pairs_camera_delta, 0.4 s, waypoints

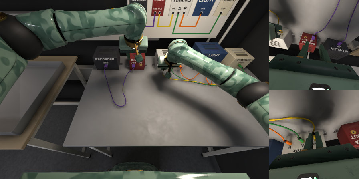R 181 -134 622, 1 11 99, -100 0 1, 10. L -6 -162 505, -1 22 98, -100 0 -1, 36. Base. Head 0 52. Camera 463, 0 -61 -79

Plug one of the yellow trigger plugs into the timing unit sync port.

R: position x=+0 y=-10 z=+6 rotation rx=+0.3 ry=+0.0 rz=+0.1 grip=-10 | L: position x=+0 y=+0 z=+0 rotation rx=+0.1 ry=+0.0 rz=+0.0 | base forward=+0 left=+0 turn_left=+0.0
